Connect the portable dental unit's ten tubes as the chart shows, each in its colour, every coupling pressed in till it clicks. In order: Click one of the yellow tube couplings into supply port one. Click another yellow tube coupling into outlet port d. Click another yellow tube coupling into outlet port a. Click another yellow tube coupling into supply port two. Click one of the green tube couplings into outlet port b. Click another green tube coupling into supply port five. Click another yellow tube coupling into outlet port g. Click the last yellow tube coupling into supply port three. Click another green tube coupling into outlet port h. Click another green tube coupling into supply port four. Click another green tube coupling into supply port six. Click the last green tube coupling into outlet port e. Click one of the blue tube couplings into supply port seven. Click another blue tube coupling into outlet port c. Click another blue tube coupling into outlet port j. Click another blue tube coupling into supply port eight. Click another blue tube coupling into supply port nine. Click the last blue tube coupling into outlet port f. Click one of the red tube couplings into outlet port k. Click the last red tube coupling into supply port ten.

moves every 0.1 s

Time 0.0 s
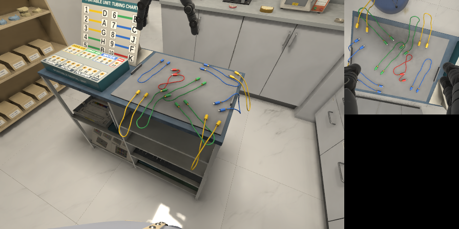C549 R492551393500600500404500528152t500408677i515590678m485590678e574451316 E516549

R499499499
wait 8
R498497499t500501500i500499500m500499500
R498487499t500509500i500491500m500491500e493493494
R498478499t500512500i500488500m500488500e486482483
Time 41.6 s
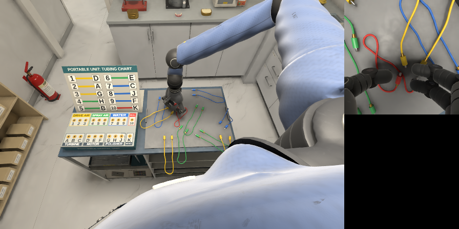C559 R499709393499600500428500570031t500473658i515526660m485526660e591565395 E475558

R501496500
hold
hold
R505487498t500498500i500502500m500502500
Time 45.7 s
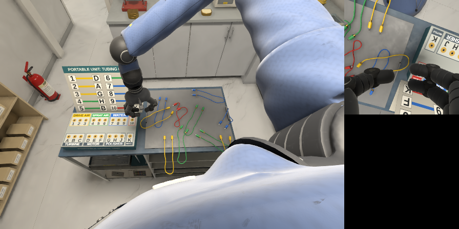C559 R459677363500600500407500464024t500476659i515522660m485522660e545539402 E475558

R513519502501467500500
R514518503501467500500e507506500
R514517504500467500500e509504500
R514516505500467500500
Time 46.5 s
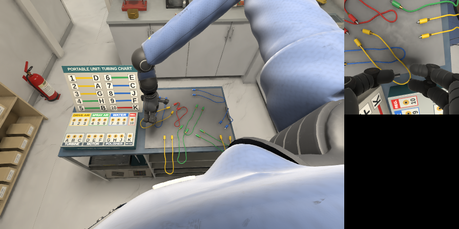C559 R472693369500600500482499402024t500476659i515522660m485522660e556547402 E475558

R517513508501467500500
R517511510500467500500e524510498
R517511509500467500500e527515497
R517512509501467501500e527518495
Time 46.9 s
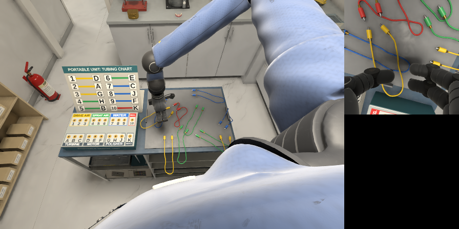C559 R480699374500600499533499406024t500476659i515522660m485522660e566553401 E475558

R517512509501467501500e524511496
R517512509500468500500e517508496
R514513508500469500500e520516495
R511513506501472500500e518515496
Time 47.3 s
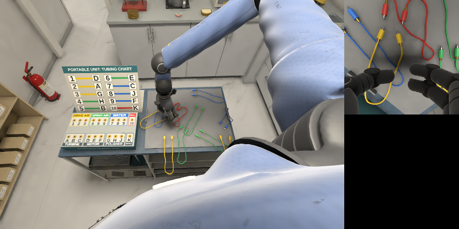C559 R487705378500600499574500433024t500476659i515522660m485522660e575558400 E475558

R509516503501480500500
R505515502501487500500
R502509500500493500500
hold
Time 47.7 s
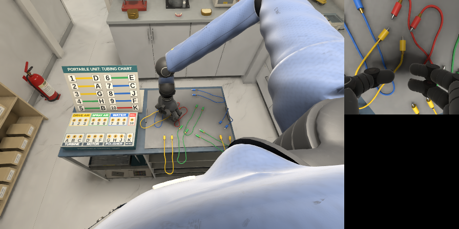C559 R490711380500600500588500452024t500476659i515522660m485522660e576562399 E475558

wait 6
R500498499
hold
hold
hold
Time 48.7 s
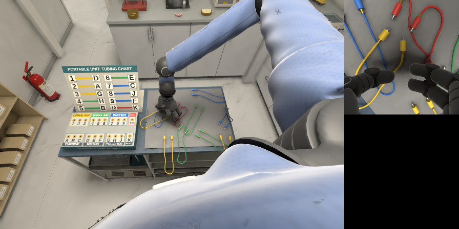C559 R490711380500600500587500451024t500476659i515522660m485522660e576561399 E475558

R503504504500499500500
R506509510500498500500
R507512512500497500500
R506513511500497500500e512514496
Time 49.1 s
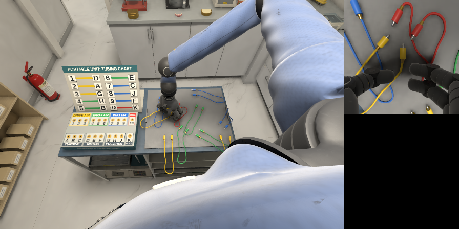C559 R492715384500600499589500454024t500476659i515522660m485522660e578563399 E475558

R504512506e512519495
R501510500e508517496
R499507499
R499504498
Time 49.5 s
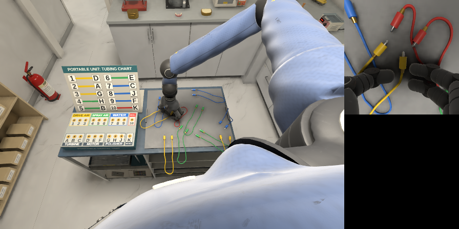C559 R493720386500600499589500455024t500476659i515522660m485522660e580570397 E475558

hold
hold
hold
Rt500505500i500495500m500494500
R500499499
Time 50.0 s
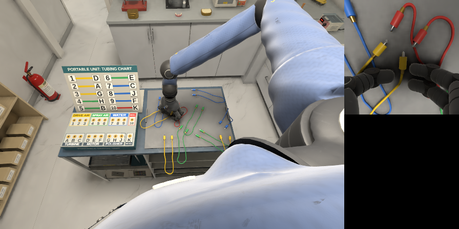C559 R493721386500600499589500455022t500477659i515522660m485521661e580570397 E475558

Ri500495500
Rt500503500i500495500m500494500
Rt500503500i500495500m500494500
Rt500503500i500495500
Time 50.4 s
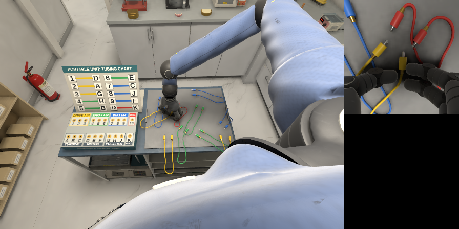C559 R493721386500600499589500455010t500482659i515515660m485514661e580570397 E475558

Rt500504500i500495500m500494500
Rt500504500i500495500m500494500
Rt500505500i500500499m500494500
Rt500505499m500494499
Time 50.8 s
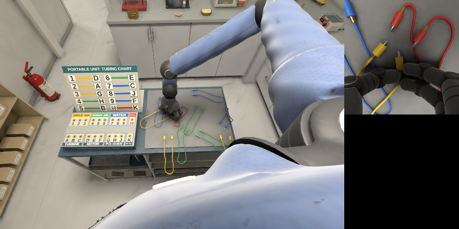C559 R493721386500600500589500455001t500486660i515511661m485508661e580570397 E475558

Rt500502498i500497499m500497498
Rt500503498i500494499m500497498
R500497499
R500496499t500503498
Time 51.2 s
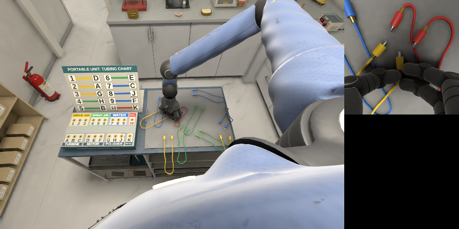C559 R493720386500600500589500455000t500487659i515510660m485506660e580570397 E475558

R499493499
R499490499m500497498
R500486499t500504497i500496498
R500482499
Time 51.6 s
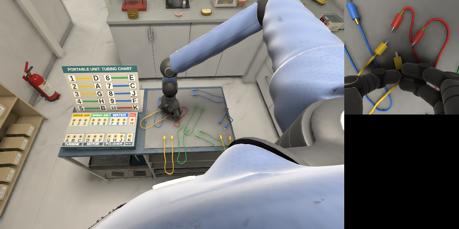C559 R494717386500600500589500455000t500487659i515509660m485506660e582568397 E475558

R499482499t500505497m500496498
R499484498i500496498
R499488499t500506497i500495498
R499494499m500496498
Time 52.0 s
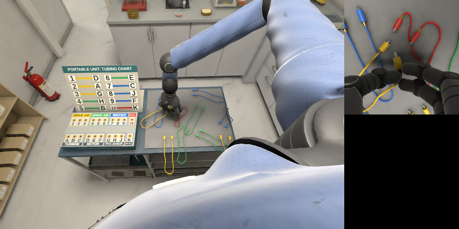C559 R493710386500600500589500455000t500487659i515509660m485505660e583564397 E475558

hold
Ri500495497
Rm500496498
hold
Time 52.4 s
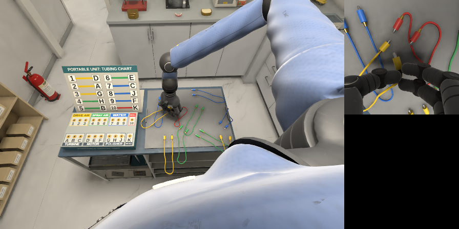C559 R493710386500600499589500455000t500488659i515509660m485505660e583564397 E475558

hold
hold
R499485499
R499468499e510480500
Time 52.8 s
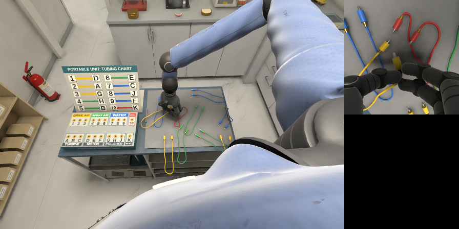C559 R493708386500600500589500455000t500488659i515509660m485505660e584563397 E475558

R500443501500502502500t500506496i500494497e520465497
R501424504499504503500e532458493
R502422506496506508500t500507496m500495497
R502429508494509513500t500508495i500492496m500494496e562473475
